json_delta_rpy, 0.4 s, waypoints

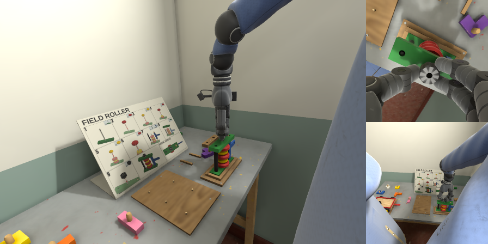R 536 315 166, -1 -1 -100, 100 3 -1, 19, tips 0 -20 176, 15 21 178, -15 21 178. Base. Camera -71 275 423, 90 28 -32, 28 -96 -7

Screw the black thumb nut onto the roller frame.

{"arm": {"position": {"x": -0.3, "y": 0.5, "z": -3.5}, "grip": 0.02, "thumb": {"thumb_x": 0.0, "thumb_y": 11.4, "thumb_z": -4.3}, "index": {"index_x": 0.0, "index_y": -8.3, "index_z": -2.6}, "middle": {"middle_x": 0.0, "middle_y": -9.4, "middle_z": -2.9}}, "base": {"forward": -0.1, "left": -0.1, "turn_left": 0.0}}
